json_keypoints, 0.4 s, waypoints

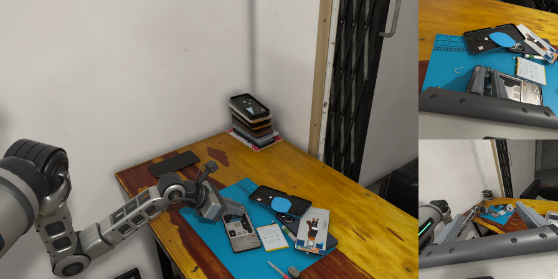R 401 -118 397, 2 100 -7, 100 -3 -6, 110. L 367 503 23, 69 41 -60, 53 -85 2, 15. Camera 513 -225 699, -24 82 -52, 97 23 -8
{"right": {"points": [398.6, -237.6, 405.5, 336.4, -116.3, 400.8, 466.2, -119.7, 393.5]}, "left": {"points": [284.5, 453.4, 94.8, 376.4, 488.1, 23.7, 357.7, 518.2, 23.0]}}

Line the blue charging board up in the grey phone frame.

{"right": {"points": [398.6, -237.7, 405.6, 336.4, -116.3, 400.9, 466.1, -119.7, 393.7]}, "left": {"points": [284.3, 454.9, 92.7, 374.5, 492.2, 21.4, 359.7, 516.2, 20.8]}}
